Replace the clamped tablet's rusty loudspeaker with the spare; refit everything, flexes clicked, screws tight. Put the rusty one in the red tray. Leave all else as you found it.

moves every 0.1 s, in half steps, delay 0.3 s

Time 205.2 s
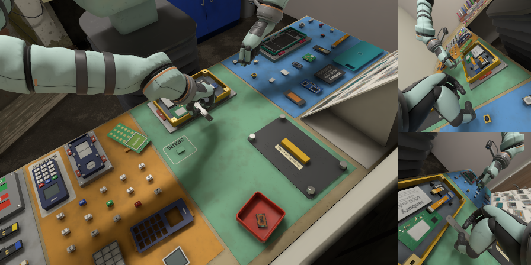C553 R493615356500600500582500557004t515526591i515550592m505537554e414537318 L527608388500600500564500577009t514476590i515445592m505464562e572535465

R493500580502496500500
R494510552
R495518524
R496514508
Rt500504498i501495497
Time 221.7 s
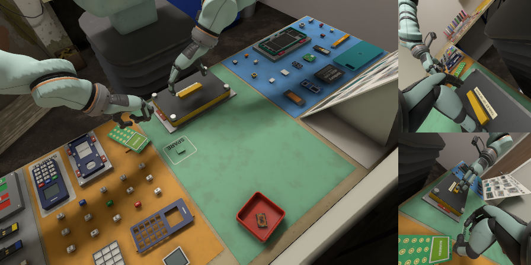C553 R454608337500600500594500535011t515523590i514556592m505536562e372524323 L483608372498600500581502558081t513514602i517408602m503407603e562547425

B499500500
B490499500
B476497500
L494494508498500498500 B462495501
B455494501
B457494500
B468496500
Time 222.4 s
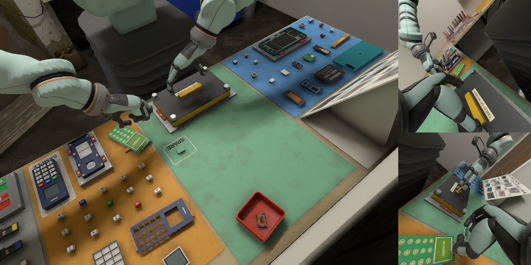C553 R452609339499600500594501535011t515523590i514556592m505536562e369524327 L481609374497600501581502558081t513514602i517408602m503407603e559547428

B485498500
hold
hold
hold
hold
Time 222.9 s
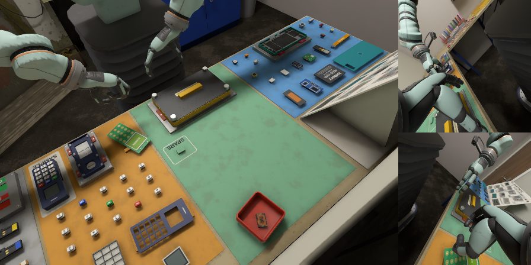C553 R436607356501600499594500535011t515523590i514556592m505536562e357524340 L466607391499600499581501558081t513514602i517408602m503407603e546547442

hold
hold
hold
hold
hold
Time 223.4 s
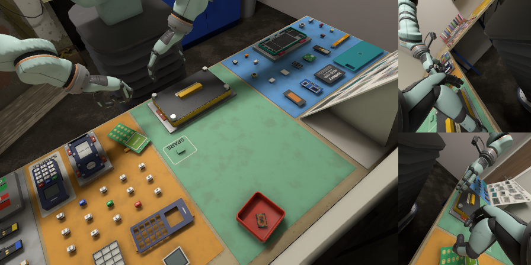C553 R438608354500600500594500535011t515523590i514556592m505536562e356523340 L468608389499600500581501558081t513514602i517408602m503407603e546547442

hold
Lm500503500
Lt500499500i498501500m500520499
Lt500498501i497502501m501543486
Lt500497501i496503501m502549467
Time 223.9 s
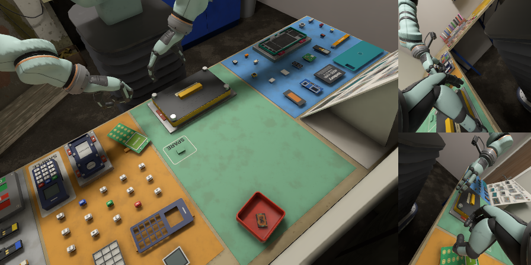C553 R438608354500600500594500535011t515523590i514556592m505536562e357524340 L468608389498600500581501558081t513514602i517408602m503407603e546547442

Lm502535462
Lt500498501
hold
Lm500501496
hold
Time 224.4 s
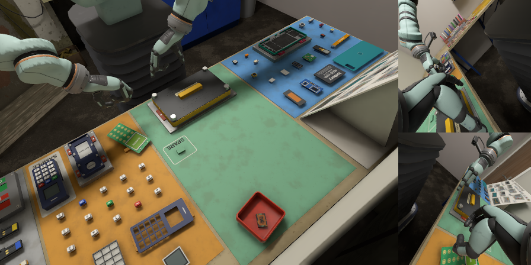C553 R438608354500600500594500535011t515523590i514556592m505536562e357524340 L468608389498600500581501558062t513511603i513411603m505461570e546547442

Ri500501501
Rt500496506i499506507
Rt500485513i498517513
Rt500476513i499527511
Rt501473507i500525505
Rt498480501i501513500
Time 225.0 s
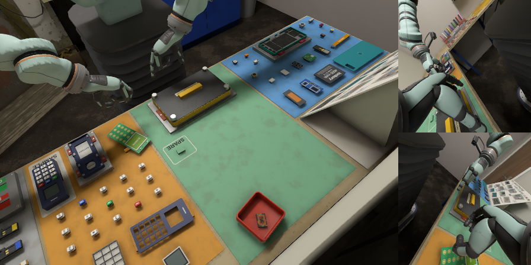C553 R438608354500600500594500535019t515518597i513564599m505536562e357524340 L468608389498600500581501558061t513511603i513411603m505463563e546547442

Ri500506499
hold
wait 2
R504498506500490500500t500508501i500491501 L504498504500492500500t500495501i500511502
R506498508500478500500t500511501i500488501 L508498504500482500500t500490501i500517502
R510498512500464500500t500513501i500487501 L514498505500474500500t500488501i500517501
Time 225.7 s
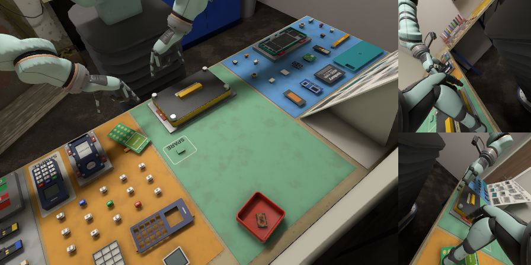C553 R438608354500600500594500535060t513490603i513589604m505536562e357524340 L468608389499600500581501558061t513511603i513411603m505463563e546547442

R515498513500454500500t500512500i500488500 L516500507500466500500t500487500i500513500
R519498515500444500500t500511500i500487500 L522500507500458500500t500488500i500512500
R519500517500438500500t500512500i500488500 L526500509500450498500t500488500i500512500
R519500519500436500500t500511500i500488500 L526500509500446498500t500488500i500510500
R519500519500436500500t500509500i500495500e564518488 L526500509498446500500t500490500i500505500
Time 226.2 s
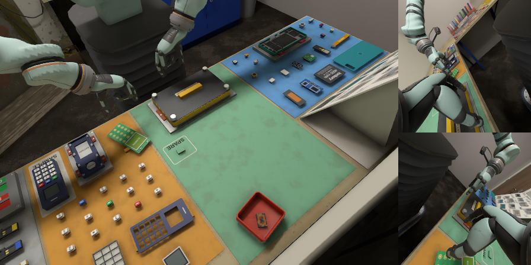C553 R441608356500600500579500562036t513505605i513572605m505536562e362529338 L471608390498600500565501576037t513496605i513431605m505463563e548551447

R519498517500436500500t500508500i500495500 L526500509500446500500t500491500i500503500
R519498517500436500500t500500499i500496500 L526500509500446500500t500499499i500505499m500500499
R519500517498436500500t500504499i501491499m500500499 L524500509500446498500t499500500i500501500
R519500517498436500500t499500500i500499500m499500500 L524500509500446498500t500499500i500501500
R519500515500436500500t500506499i500497499e578506503 L526500509500446500500t500493499i500504499
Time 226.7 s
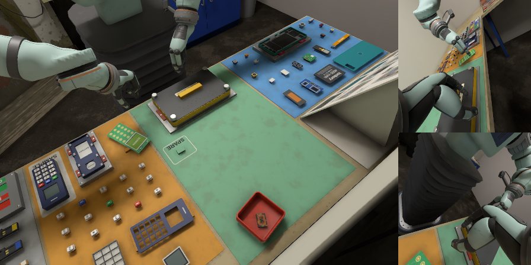C553 R446609360500600500528500596016t513519605i513559605m505536562e379535334 L479609391499600499520501598016t513481605i513442605m505463563e548558453

R519500515500436500500t500500501i500503500m500500501 L526500509500446500500t500498500i499499500m500500501
R519498517498436500500t500502500i500498500 L526498507500446500500t500498500i500501500e487516484
R519498517498436500500t500499501i500502501 L526498507502446498500t500501501i500497501
R519500517500436500500 L524500509502448498500
R519500517500438500500 L522500507500450500500
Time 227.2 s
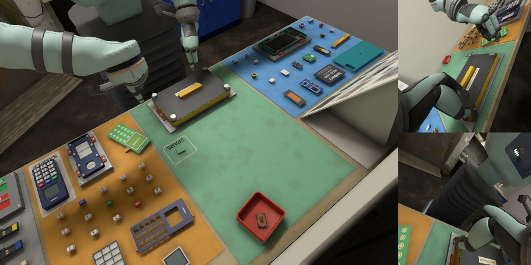C553 R452609364500600501467500594012t513522604i513555605m505536562e399537335 L487609393499600499469501595012t513478604i513445605m505463562e545565451

R515500515498446500500 L518500505500458500500
R513498514498454500500 L514498505500466498500
R508498510500466500500 L510498504500474498500
R504498506500478500500 L506498504500484500500
R500498504 L502498502500492500500
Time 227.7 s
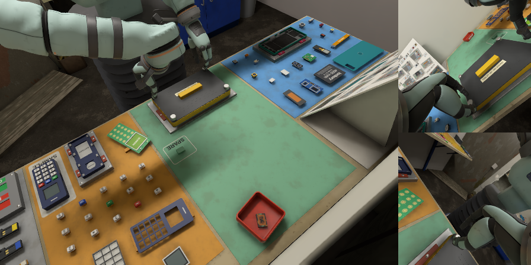C553 R457610368500600500424500565013t513521605i513557606m505536563e412538339 L493610394499600500433500574013t513479605i513443606m505463563e542568449

hold
hold
hold
L498496502
hold
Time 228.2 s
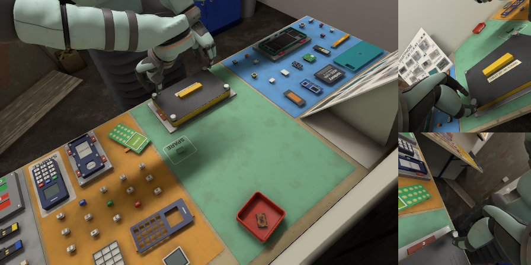C553 R458610369500600500413500550013t513521605i513557606m505536563e417538341 L495610395500600500423500564013t513479605i513443606m505463563e541568447

R496498500
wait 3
Re498510500
Re490536498
R498496500500498500500e482556499
Re482564503
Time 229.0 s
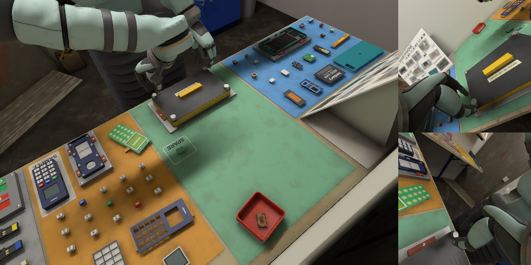C553 R458610369500600500413500550013t513521605i513557606m505536563e417538341 L495610395500600500423500564013t513479605i513443606m505463563e542568447

Re484560507
hold
Re498516504
hold
hold
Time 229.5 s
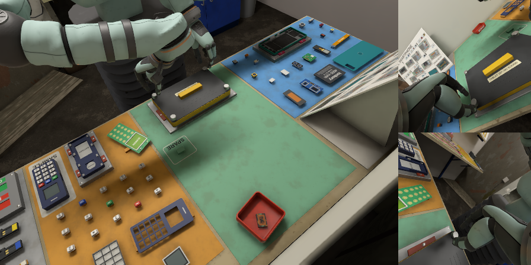C553 R458610369500600501413499549013t513521605i513557606m505536563e412551341 L495610395500600500423500564013t513479605i513443606m505463563e542568447

R498500502 L498498502
R498508502 L496506502
R498516502 L496516502502500500500
R498516502 L498518502
R500512500t500505500i500497500 L498512502t500495500i500504500
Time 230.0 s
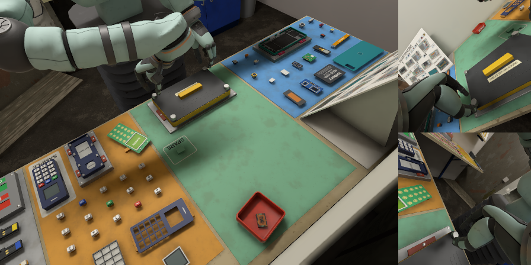C553 R458611369500600500413500549013t513521605i513557606m505536563e412554342 L495610395500600500423500564013t513479605i513443606m505463563e541568447

R498506500t500507500i500495500 L498504500t500493500i500506500
Rt500507500i500494500 Li500506500
R498498502t500506500i500494500 L498498502t500496500i500505500
Rt500504499i500497499m500500499 Lt500494498i500506498m500500499
Rt501508497i501494497m500500498 Lt501489496i502510496m500500497
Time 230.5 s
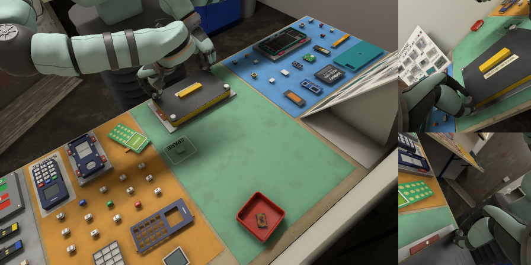C553 R458614369500600500413499549008t513524605i513554606m505536563e412557343 L495614395500600501423500564009t513476605i513446606m505463563e541570448

R498498500498502498500t501513495i502490496m500500497 L498496502500502500500t501486495i502514495
R498496500498516498500t501514495i502490496 L498496502500514500500m500500497
R498496502500534500500i501489496m500500497 L498496502500534500500m500500497
R498496502502564500500i501489496 L498496502500564500500e536466545
R498496502500590500500m500500497 L498494500500590500500m500500497
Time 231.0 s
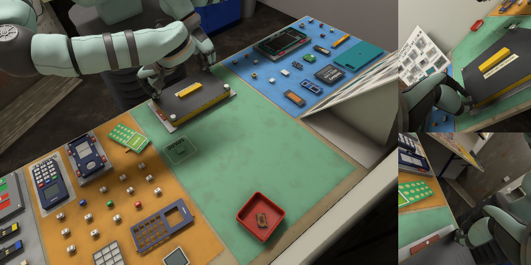C553 R458615369500600500413500550003t513527605i514550605m505536561e412557343 L495615395500600501424499565003t513472604i513449605m505463560e541570448

R498496502500602500500 L498494500498602500500
R498496502500604500500 L498494500498606502500
R498496502500604498500m500500497 L498494502500606502500m500500498e529416533
R498494502500600498500 L498494502500604502500
R498494502502590498500 L496494500500592502500
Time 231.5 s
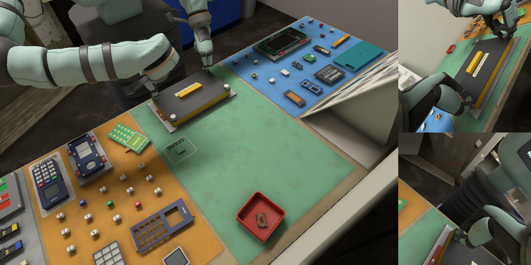C553 R458615369500600499472500596003t512528604i513550605m505537557e394561340 L495615395501600501488499599003t513471604i513450605m505463556e552556463

R498494502502580498500 L496494502500580502500m500500498e500414458
R498494502500574498500m500501499 L498494502500574502500
R498494502500572500500 L500496500500572500500e490470460
R500494502500572500500e458508510 L500496500498572500500e495526484
R500494502500576500500 L498496504500578502500
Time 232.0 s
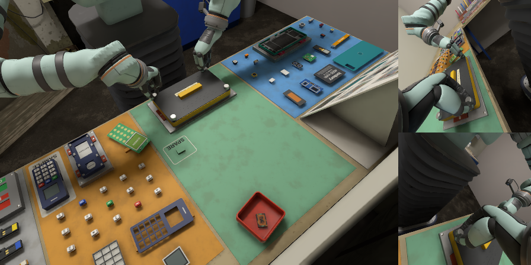C553 R458614369500600500555500584003t513528604i513550605m506537554e374564341 L494614395500600501569499573003t511471604i513450605m505463554e554534457

R500494502500588500500 L498496504500590502500
R498494502500598500500e477542525 L498496502500600500500
R498494502498602498500 L498496502500604500500
R498496502498606498500 L498496504500604500500
R498496502498606500500 L498496504500604500500
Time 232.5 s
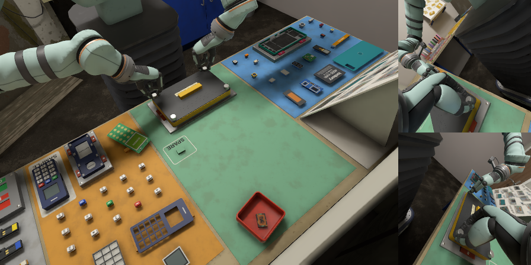C553 R458614369499600500598501522003t512528604i513550605m506538553e365569345 L495615395500600500600500505003t512471604i513450605m505463553e550542449

R498496502498604500500 L498496504500604500500e451498424
R498496502498604500500 L498496502500604498500
R498496502498594502500 L498496502500594498500
R498496502496568502500 L498496502500568498500
R498496504496538502500 L500496504500540498500
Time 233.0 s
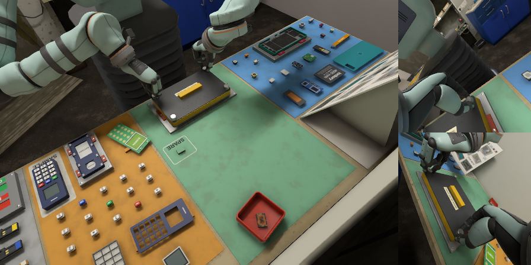C553 R458615369501600501572500431003t513528604i513551605m506538553e376591359 L495614395499600500559501419003t512472604i513450605m505463553e539543430

R498496502498516502500 L500496504500518498500
L498496502
R498496502
hold
Rt500507498i501493498 Lt501492498i501508498
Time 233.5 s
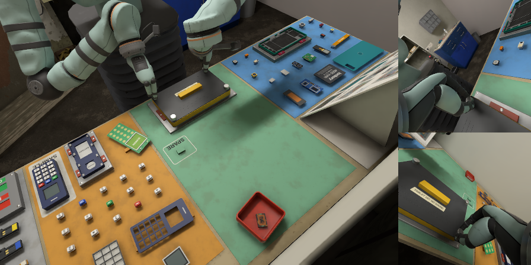C553 R458615369501600500535500406003t513529604i513551605m506538553e384602374 L495614395499600501517501402003t512472604i513450605m505463553e534543425

R498496502500496500500t500501500i500499500 L498496502500494500500t500499500i500501500
R498496502500484500500t500499500i500501500 L498496502500484500500t500501500i500499500
R500496502500462500500t500498500i500501500 L498498502498462498500t500501500i500499500
R500496502500438500500t500498500i500502500 L500498502500438498500t500502500i500498500
R498496500500412502500t500497500i500502500 L500498502500414500500i500497500
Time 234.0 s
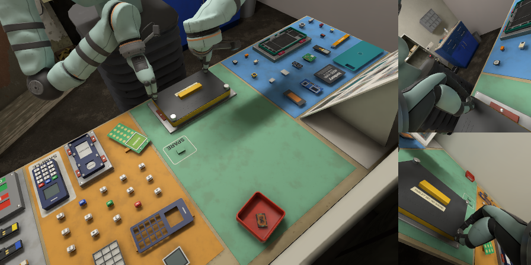C553 R458614369500600500540500408005t513527605i513552605m506538553e383601371 L494614395500600501523501403005t512473605i513449606m505463553e535543425

R500496500502396502500t500497500i500504500 L500498502498396500500t501505499i500494499m500500502e546502562
R500494502502390500500t500496500i500503500m500500501 L500496502500392500500t501504500m500500504
R500494504502388500500m500499504 L500496504500392502500i500497500m500500503
R500496502502388500500m500499505 L500496502498390500500m500501506
R500496502502390498500m500499506 L500496502498390500500m500500505e533478573
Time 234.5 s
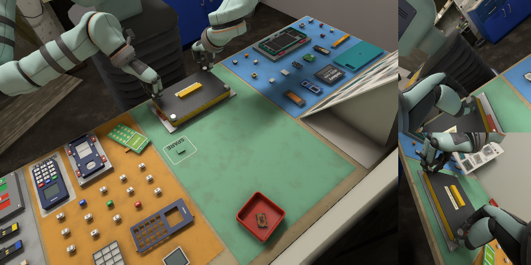C553 R458615369499600499594501466010t513524605i513556605m506538554e368576348 L494615395501600501587500451012t512477604i513444605m505463555e545544439

R500494500504390498500 L500496502498390500500m500500502
R500494500504398500500m500500502 L500496500498396500500m500500502e513444532
R500496502502412498500m500500502 L498496500498412500500m500500502e507456516
R500498502502422498500i500501500 L494494504500426502500e507514530
R498498502502422500500 L494496504500426502500e508576554
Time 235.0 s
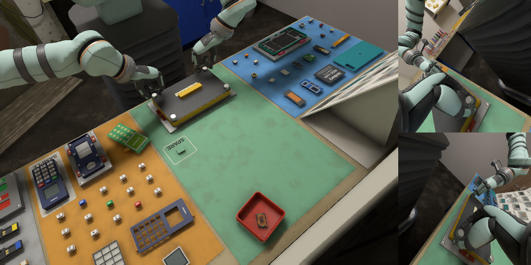C553 R458614369499600499578501563012t513522605i513557605m506536560e371559339 L495614395502600501587498550013t513479605i513443606m505464560e553535455

R500496502500410502500 L500498502498410500500
R500498502498398502500 L504498502498394498500
R498498502498392500500 L504498500498388498500
R498498502500390500500t500501500i500499500m500500501 L500498498498388498500t500499500i499501500
R498498500500390502500t500505499i500495499m500501500 L498498500498390498500t500498500i499502500
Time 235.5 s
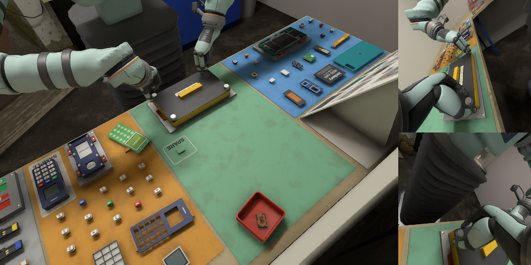C553 R458614369500600500505500600012t513522605i513558605m506536562e389559338 L494614395500600502524498597013t513479605i513443606m505464562e554551465

R498498500498396500500t500503500i500497500m500501501 L498498502500396496500t500495500i500504500
R498496502498416500500t499504500i500496500 L496498502500414496500t500494500i501506500e450560440
R498496502498440500500t499503500i500497500 L496498500500440496500t500494500i501506500
Rt499504500i500496500 Lt500495500i500506500
R498498502498506500500t500499500i500496500 L496496500500504498500t500495499i500505499
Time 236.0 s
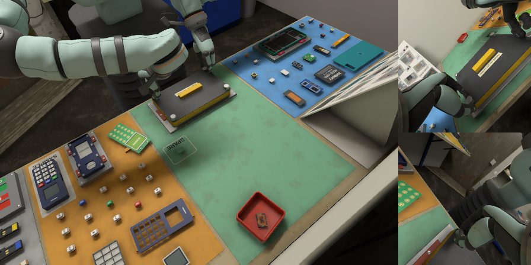C553 R458614369500600501421500561008t513525604i513554605m506537562e410555341 L495615395499600500433499574008t513475605i513446606m505464562e542571453

R498498502498536500500t500501500i500499500 L498496502500534498500t501490497i501509497m500500498
R498498502500560500500t501506498i501496498m500500499 L498498502502560500500t502488495i502512495m500500497
R498498502500584500500t501512497i501492497m500500497 L500496502502584500500
R498498500500602500500t502514495i502489496 L498494500500604500500t501486496i502515495m500500497e552422560
R498496500500608500500t501513496m500500497 L498494500500610500500t501486496m500500497
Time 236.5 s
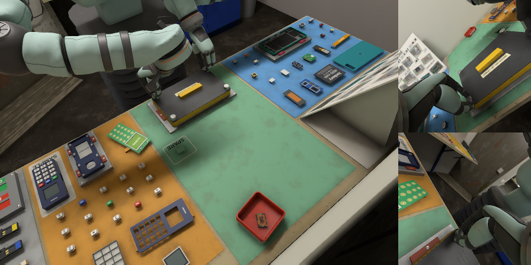C553 R458614369500600500429500571005t513526605i513551605m506537563e408555341 L495615395500600501442499582003t513472605i513449606m505463561e544570455

R498496502500610500500m500500497 L498494502500612502500
R498496502500610498500 L496496502500612502500m500500497
R498496502500606498500t502513496m500500497 L496496502500608504500e511398470
R498494502502594498500 L496494502500594504500t501488496i502514495m500500498
R498494502502584498500e438506506 L500496500498580500500t503489496i502513495m500500498
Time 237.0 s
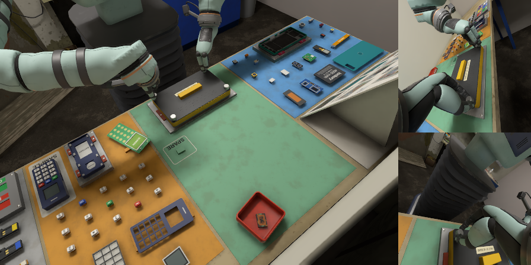C553 R458615369499600499522501598003t512528604i514550605m506537558e385559338 L495614395501600501540498592002t512471604i513449606m506463557e554549465

R498494502500584498500i501489496m500500498 L500496500500582498500t503490497i502512496m500500498
R498496502498596500500 L498496502500596500500i502511496m500499498
R498496502500604500500 L498496504500608504500t501487496i502514495
R500496502500608498500t502511496m500500498e479552527 L498496504500612504500t501486495i503515494
R500496502498610498500 L496496502500610500500
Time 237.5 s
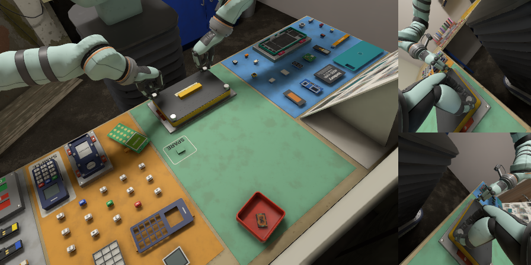C553 R458614369499600500584501554003t512529604i513551605m506537555e371560339 L495614395502600501592498539003t513471605i513449606m506463554e553536456

R498496502498610498500 L498496502500608500500
R498496502498610498500 L498496504500610500500
R498496502498612500500 L500498504500610498500
R498496504498602502500 L500496502500600498500e453490436
R498496504496580502500 L500496502500580498500
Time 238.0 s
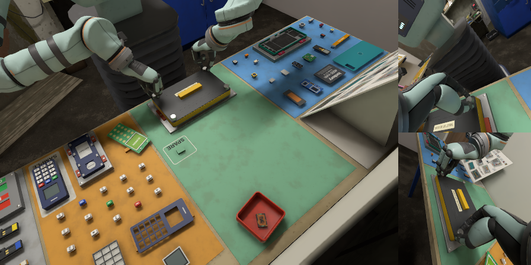C553 R458615369500600501589501455003t513529604i513551605m506537553e368573346 L494615395499600500580501440003t512472604i514450605m506462553e545544439

R500496502496554502500 L500496502500554498500t503485495i501514495
R500496502496526500500 L498496502500526498500
hold
hold
hold
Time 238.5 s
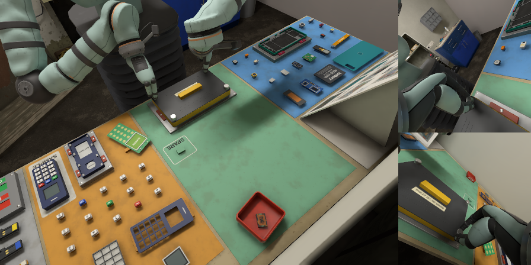C553 R458614369501600500535500406003t513528604i513550605m506537553e384598367 L494615395500600500518501402003t512472604i513450605m506462553e534543425

hold
hold
R500496504
hold
hold
R498496502500496500500t501509497i502491497 L498496502500498500500t502488496i502512496
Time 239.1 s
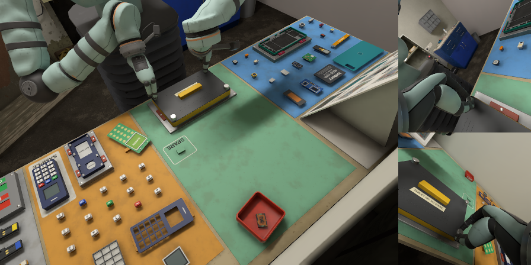C553 R458615369501600500535499406003t513528604i513550605m506537553e384598367 L494615395500600500518500402003t512472604i513450606m506462553e534543425

R498496502500490500500t500504499i500496499 L498498502500490500500t501496499i501505499
R500496502500470500500t500499500i500501500 L498498502500468500500t500501500i500499500
R500496502500446500500i500501500 L498498504500446500500i500499500
R500496502502420502500t500498500i500501500 L500498502500420500500t500501500i500498500
R500494502502400502500t500498500i500502500 L500496502500400500500t500502500i500497500
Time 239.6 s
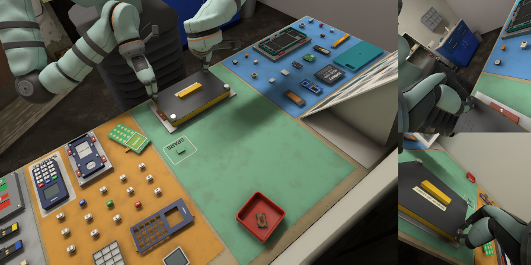C553 R458615369500600499545499411004t513528604i513552605m506537553e382594361 L494615395500600501529501404004t513473605i513449606m506462553e535543426

R500494502502390500500t500496500i500503500 L500498504498392500500t500505500i499495500m500500501e547500570
R500494502502388500500 L500498504498390500500t500506500i499495500m500502503
R500494502502388498500t500497500i500502500m500500502 L500496502500390500500m500502504
R500494502502390498500m500500505 L500496502500392500500t501501500m500501506
R500496498502390498500i500501500m500499506 L500496500498390500500
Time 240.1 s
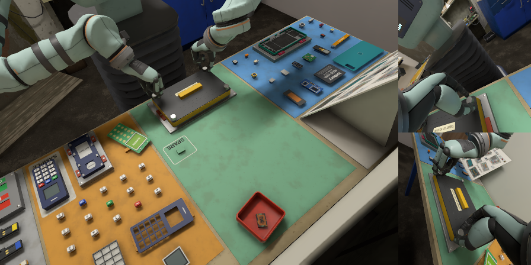C553 R458614369498600499598502481010t513524604i513555605m506537553e368568344 L494615395501600500593499464012t512478605i513444606m506463554e547543442

R502496498502394498500t500499500i500501500m499499506 L502498500498392500500m500500504e518450541
R502494500502408498500 L500496502498406500500m500499503
R500496502502420500500 L496496504500422502500m500500502e507496526
R498498502502422500500m500500502 L492496502500426502500e510566550
R498498504500410502500 L498498502500412500500m499500501e502600554
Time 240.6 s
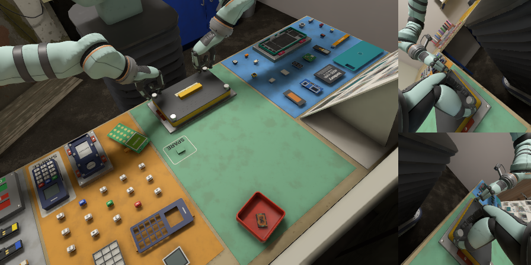C553 R458614369500600499575501566011t513522604i513557605m505536560e372555338 L495614395502600501585498553013t513479605i512443606m506464560e553537455

R500498504498398502500 L504498502498396498500
R500496502500392500500m500501501 L504496500496388498500
R498498500500392500500t500501500i500499500 L502498500498388498500t500498500i501502500
R498498500498390500500t500503500i500497500 L500498500500388498500i500502500
R498498500498394500500t500501500i500499500 L498498500500392496500t500497500i500505500
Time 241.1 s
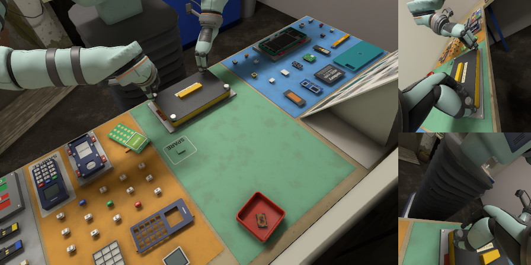C553 R458614369500600500499500600012t513522604i513557605m505536562e389555337 L494614395499600502517498598013t513479605i512442606m505464562e554551465

R498498500498410502500t500504500i500496500 L496498502500410494500t500495500i500507500e448564438
R498496502498432502500i500496500 L496498500500434496500t500495500i501507500
R498496502498466500500i500496500 L496498500500468496500t500495500
R498498502498498500500t499503500i500495500 L496498502500500498500t500498499i501505498
R498498502498530500500t499503500 L498498502502528498500t500493498i501509497m500500499
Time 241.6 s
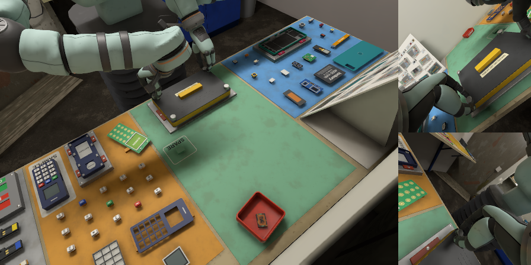C553 R458614369500600501416500554007t513525604i513553605m505537563e412552342 L495614395499600500427499568005t513474605i513448606m505464562e540573451

R498498502500556500500t500503499i500496499m500500499 L498498502502554500500t501489496i502514495m501500497
R498498500500580500500t501508498i501492497m500500497 L498496502500580500500t501488496i502515495
R498498502500600500500t502511497i502490496 L498496502500600500500t501487496i502515495m500500497e554424558
R498496502500608498500t502511496i502489496m500500497 L498496500500610500500m500500497
R498496500500610498500t502512496m500500497 L496496502500612502500i503515494
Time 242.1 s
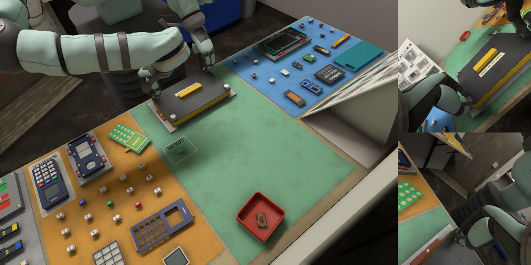C553 R458614369500600500433500574005t512526604i513550605m505537562e409553341 L495615395500600501446499584003t513472604i513450606m505464560e543571454

R498496500500608500500t502514496i502488496 L496496502500610502500m500500497
R498496500500604500500m500500497 L496496502500606502500
R498494502500594498500 L496496502500594502500e502404452
R498494502500584498500 L500496500500582502500t504487496m500500498e494426446
R498496502500582498500m500500498 L500496500500580500500
